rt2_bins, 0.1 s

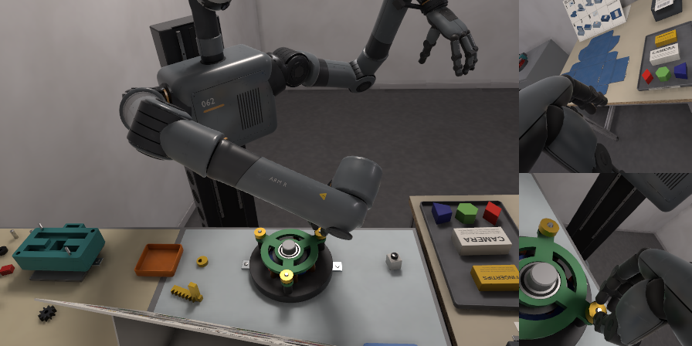R 490 1 84, 1 3 -100, -99 16 -1, 9, tips 17 37 121, 25 62 123, 6 63 123, -13 41 57. L 370 504 281, 0 0 -100, -100 0 0, 96, tips 17 13 122, 29 -106 123, 6 -107 125, -18 -107 121. Base. Camera 941 -356 663, -73 36 -58, 52 85 -12

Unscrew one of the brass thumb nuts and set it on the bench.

0 128 129 128 128 127 170 255 129 135 125 128 125 127 128 125 127 128 129 128 128 128 128 128 128 128 0 128 128 128 128 128 128 128 128 128 128 128 128 128 128 128
